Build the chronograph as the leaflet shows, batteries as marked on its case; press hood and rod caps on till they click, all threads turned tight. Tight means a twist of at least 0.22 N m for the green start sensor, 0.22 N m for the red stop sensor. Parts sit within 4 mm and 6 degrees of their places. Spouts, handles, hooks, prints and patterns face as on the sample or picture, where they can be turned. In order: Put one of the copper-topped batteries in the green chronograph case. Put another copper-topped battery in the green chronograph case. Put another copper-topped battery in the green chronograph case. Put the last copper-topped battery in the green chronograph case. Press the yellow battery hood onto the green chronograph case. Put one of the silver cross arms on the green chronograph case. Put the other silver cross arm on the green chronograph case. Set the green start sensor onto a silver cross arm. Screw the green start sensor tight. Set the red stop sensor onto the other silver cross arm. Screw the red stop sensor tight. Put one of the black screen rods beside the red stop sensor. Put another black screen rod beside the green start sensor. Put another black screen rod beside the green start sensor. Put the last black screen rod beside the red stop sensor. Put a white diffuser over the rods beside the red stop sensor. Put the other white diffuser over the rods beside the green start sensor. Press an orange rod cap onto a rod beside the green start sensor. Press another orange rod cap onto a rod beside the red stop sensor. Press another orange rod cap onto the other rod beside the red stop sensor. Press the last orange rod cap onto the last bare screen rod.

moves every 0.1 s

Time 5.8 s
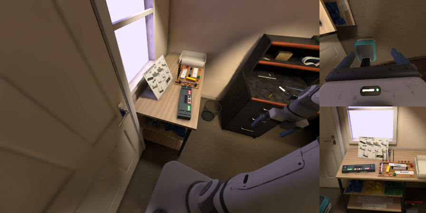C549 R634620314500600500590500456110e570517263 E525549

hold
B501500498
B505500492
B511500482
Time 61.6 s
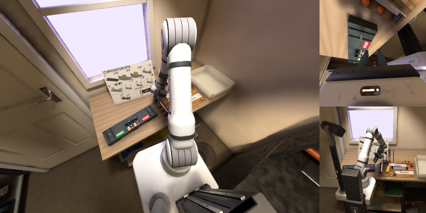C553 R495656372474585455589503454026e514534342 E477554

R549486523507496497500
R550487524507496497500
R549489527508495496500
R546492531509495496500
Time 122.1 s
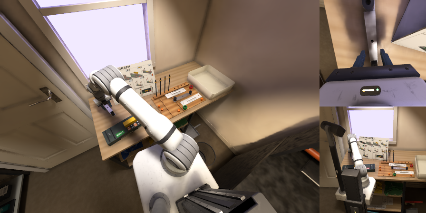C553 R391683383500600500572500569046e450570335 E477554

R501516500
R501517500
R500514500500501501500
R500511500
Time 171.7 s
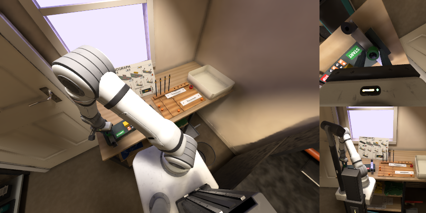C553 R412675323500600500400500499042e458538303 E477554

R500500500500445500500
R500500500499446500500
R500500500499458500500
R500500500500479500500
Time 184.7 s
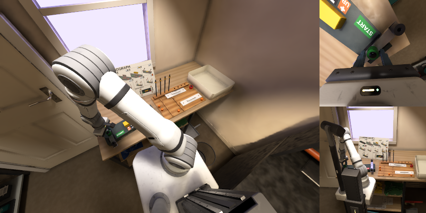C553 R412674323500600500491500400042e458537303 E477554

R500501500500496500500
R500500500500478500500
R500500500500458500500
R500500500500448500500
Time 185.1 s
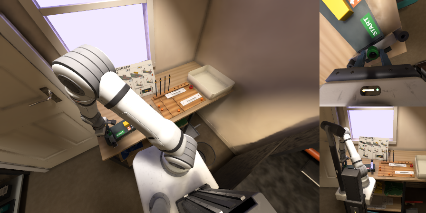C553 R412675323500600500523500403042e458537303 E477554

R500500500500446499500
R500500500500446499500
R500500500499446500500
R500499500499446500500
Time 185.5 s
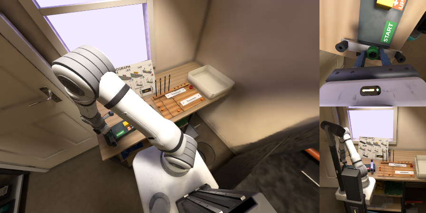C553 R412675323500600500586500449042e458537304 E477554

R500499500500446500500
R500500500500446500500
R500500500500446500500
R500500500500446500500
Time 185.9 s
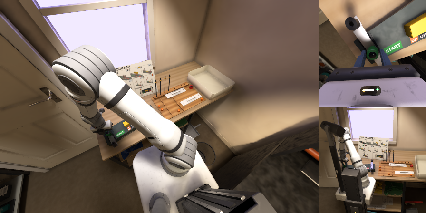C553 R412675323500600500596500527042e458537304 E477554

R500500499500446500500
R500500500500446500500
R500500500500446500500
R500499500500446500500
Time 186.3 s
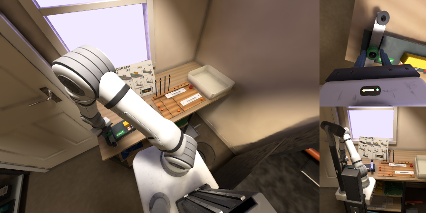C553 R412675323500600500547500588042e458537303 E477554

R500499500500446500500
R500500500500446500500
R500500500500446500500
R500500500500446500500
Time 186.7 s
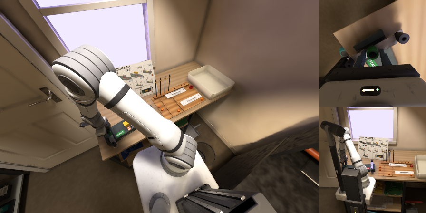C553 R412675323500600500469500595042e458537303 E477554

R501500500500446500500
R501500500500446500500
R500499500500446500500
R500499500500446500500
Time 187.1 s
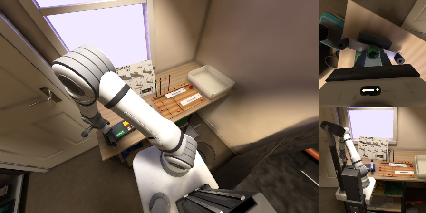C553 R412675323500600500415500553042e458537304 E477554

R500500500500446500500
R500500500500446500500
R500500500500450500500
R500500500500468500500
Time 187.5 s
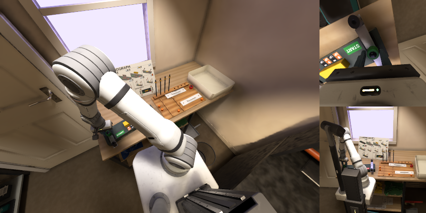C553 R412675323500600500405500468042e458537304 E477554

hold
hold
R500499500500500500460
R500499500500500500460
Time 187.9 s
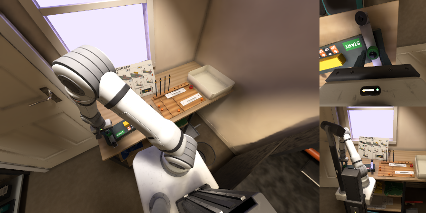C553 R412675323500600500409500458042e458537304 E477554

R500500500500500500460
R500500500500500500462
hold
hold
R501500500500504500500
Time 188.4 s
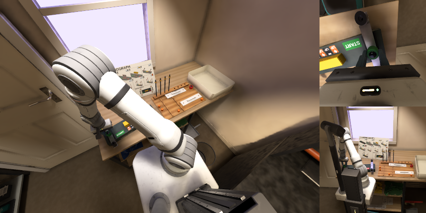C553 R412674323500600500409500458034e458537304 E477554

R501500500500521500500
R501500500500539500500
R501500500500548500500
R501500500500550500500
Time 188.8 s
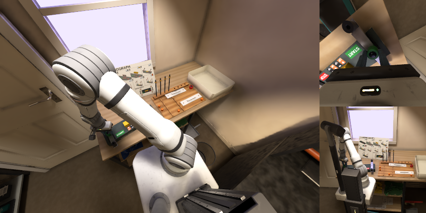C553 R412674323500600500400500495034e458537304 E477554

R500500500500550500500
R500500500500550500500
R500500500500550500500
R500500500500550500500
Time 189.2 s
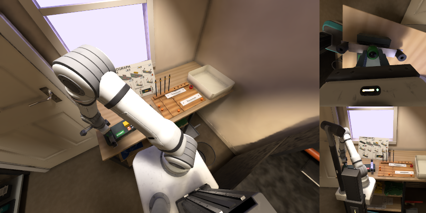C553 R412675323500600500423500564034e458537304 E477554

R500500500500550500500
R500500500500550500500
R500500500500550500500
R500500500500550499500
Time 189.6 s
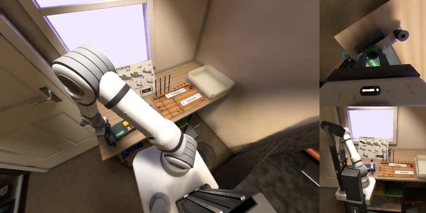C553 R412675323500600500497500600034e458537304 E477554

R500500500500550499500
R500500500500550500500
R500500500500551500500
R500500500500547500500
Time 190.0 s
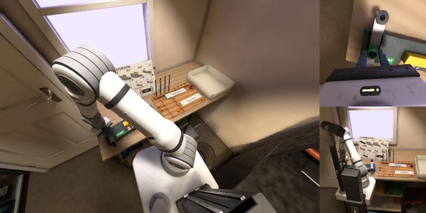C553 R412675323500600500566500575034e458537304 E477554

R500500501500529500500
R500500501500512500500
hold
hold
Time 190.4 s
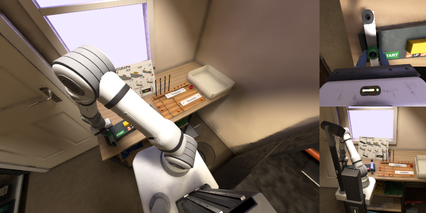C553 R412675323500600500582500557034e458537304 E477554

R501500500500501500510
hold
hold
hold
